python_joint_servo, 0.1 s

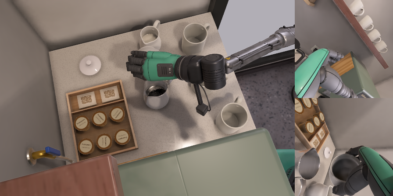R joints -2 72 15 94 22 -67 10, 452 -684 181, -10 -67 -74, 94 -30 15, 79, tips 14 1 124, 21 93 125, 5 96 125, -12 91 122, -27 89 109. L joints 46 22 4 122 -112 75 -96, 468 115 489, 11 -99 -2, -99 -11 1, 96, tips 15 12 123, 21 -106 124, 4 -106 125, -13 -107 122, -28 -104 102. Torso joints 336. Camera 598 -382 889, -12 -29 -95, -86 51 -5
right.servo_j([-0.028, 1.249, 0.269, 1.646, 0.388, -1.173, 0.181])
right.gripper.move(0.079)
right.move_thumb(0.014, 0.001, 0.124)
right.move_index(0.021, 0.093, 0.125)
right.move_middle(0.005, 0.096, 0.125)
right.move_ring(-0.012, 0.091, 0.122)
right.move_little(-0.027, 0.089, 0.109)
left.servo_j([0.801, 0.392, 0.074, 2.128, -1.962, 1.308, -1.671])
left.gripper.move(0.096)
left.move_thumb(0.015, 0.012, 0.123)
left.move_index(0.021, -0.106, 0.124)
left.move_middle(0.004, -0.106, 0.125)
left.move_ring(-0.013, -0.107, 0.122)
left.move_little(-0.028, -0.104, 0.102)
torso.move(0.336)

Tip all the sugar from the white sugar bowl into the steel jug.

right.servo_j([0.022, 1.214, 0.306, 1.616, 0.484, -1.195, 0.200])
right.gripper.move(0.064)
right.move_thumb(0.014, 0.037, 0.121)
right.move_index(0.020, 0.072, 0.125)
right.move_middle(0.006, 0.084, 0.125)
right.move_ring(-0.011, 0.086, 0.122)
right.move_little(-0.027, 0.092, 0.109)
left.servo_j([0.800, 0.392, 0.075, 2.129, -1.961, 1.308, -1.671])
